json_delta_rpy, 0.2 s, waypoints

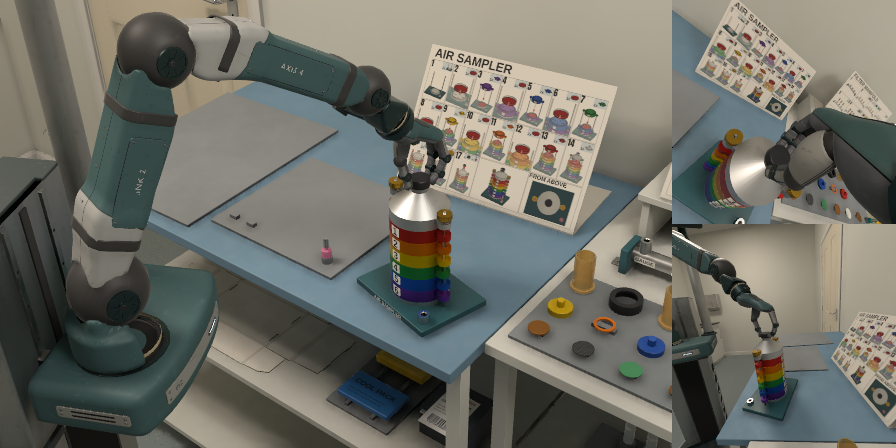R 426 430 253, 0 0 -100, 67 74 0, 27, tips 17 25 124, 21 69 125, 4 66 124. Base. Camera 658 -908 1085, -23 80 -56, 97 24 -6

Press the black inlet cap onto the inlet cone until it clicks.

{"arm": {"position": {"x": 0.0, "y": -0.7, "z": 0.7}, "rotation": {"roll": -0.1, "pitch": 0.1, "yaw": -0.1}, "grip": 0.24, "thumb": {"thumb_x": 0.5, "thumb_y": -1.0, "thumb_z": 0.0}, "index": {"index_x": 0.1, "index_y": 0.6, "index_z": 0.1}, "middle": {"middle_x": 0.0, "middle_y": 0.6, "middle_z": 0.1}}}
